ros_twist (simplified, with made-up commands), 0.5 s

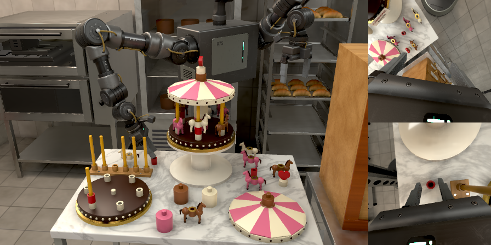R 223 -477 55, 27 42 -87, 83 -56 -1, 42. L 527 -25 362, 0 0 -100, 0 100 0, 110. Base. Camera 1377 -1088 755, -76 51 -40, 56 83 -2

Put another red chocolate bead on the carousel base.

right_twist: {linear: {x: 0.000, y: 0.000, z: -0.054}, angular: {x: -0.01, y: -0.01, z: 0.00}}
right_gripper: {position: 0.042}
left_twist: {linear: {x: 0.000, y: 0.000, z: 0.000}, angular: {x: 0.00, y: 0.00, z: 0.00}}
left_gripper: {position: 0.110}
cmd_vel: {linear: {x: 0.000, y: 0.000}, angular: {z: 0.000}}
